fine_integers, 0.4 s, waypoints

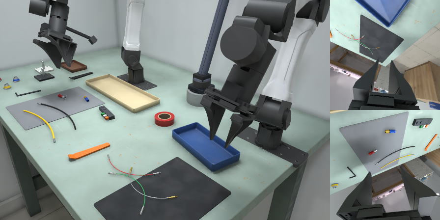R 333 -343 924, 46 33 -82, -11 94 32, 75. L 296 310 922, 47 -7 -88, -21 96 -19, 31. Camera 701 591 1241, -59 -66 -47, -74 67 0
33275,-34344,92352,-402,26098,4619,7500,29604,30962,92227,-3432,26376,-1840,3061

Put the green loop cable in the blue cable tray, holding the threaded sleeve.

33275,-34345,92351,-402,26098,4619,7500,42001,26169,87830,-5853,24293,1842,3061
